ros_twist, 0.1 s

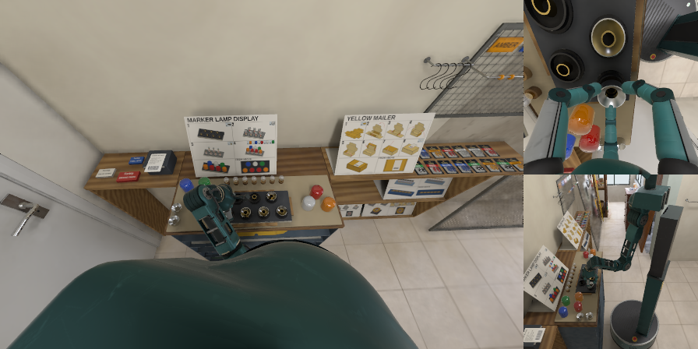R 294 289 75, 0 0 -100, -100 9 0, 36, tips 0 -25 152, 24 14 152, -23 14 152. Base. Head 25 55. Camera 95 31 759, 51 25 -82, 43 -90 0

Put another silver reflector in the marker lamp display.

twist: {linear: {x: 0.001, y: -0.001, z: -0.020}, angular: {x: 0.00, y: 0.00, z: 0.00}}
gripper: {position: 0.022}
thumb: {thumb_x: 0.000, thumb_y: 0.000, thumb_z: 0.000}
index: {index_x: 0.000, index_y: 0.000, index_z: 0.000}
middle: {middle_x: 0.000, middle_y: 0.000, middle_z: 0.000}
cmd_vel: {linear: {x: 0.000, y: 0.000}, angular: {z: 0.00}}
head: {pan: 0.00, tilt: 0.00}
